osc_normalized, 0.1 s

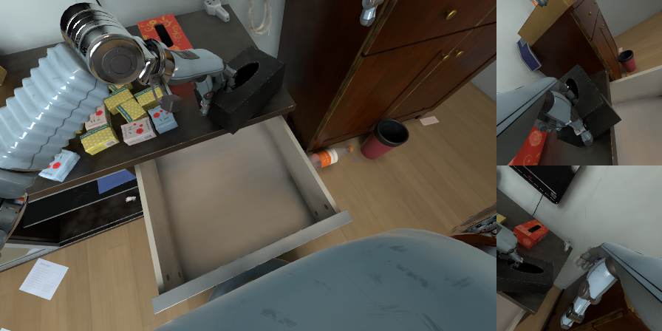R 523 -292 856, 0 0 -100, 100 0 0, 108, tips 16 23 126, 25 155 127, 7 155 127, -11 156 122, -28 156 103. L 584 -85 652, -4 8 -100, -46 88 9, 36, tips 17 -46 128, 16 -129 128, 7 -70 81, -9 -63 71, -21 -61 62. Camera 241 -24 1011, 39 -16 -91, -39 -92 0

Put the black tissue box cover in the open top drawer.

[0.000, 0.000, 0.000, 0.000, 0.000, 0.000, -1.00, 0.000, 0.000, 0.000, 0.000, 0.000, 0.000, 0.000, 0.000, 0.000, 0.000, 0.000, 0.000, 0.000, 0.000, 0.000, 0.000, 0.000, 0.000, 0.000, 0.000, 0.000, 0.47, 0.000, 0.000, 0.000, 0.000, 0.000, 0.000, 0.000, 0.000, 0.000, 0.000, 0.000, 0.000, 0.000, 0.000, 0.000]
